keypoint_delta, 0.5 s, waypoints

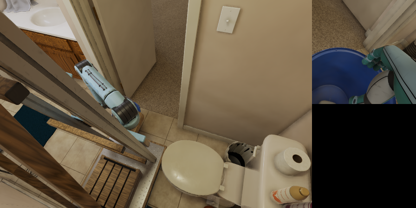R -379 1382 873, 14 98 12, 96 -17 22, 72, tips 15 3 124, 21 90 125, 4 90 126, -13 91 122, -28 95 107. Camera 1705, -5 84 55, 100 6 0

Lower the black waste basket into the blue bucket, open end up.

R494486500508503500516493499t500498500i501503500m500501500r500499500l500498501
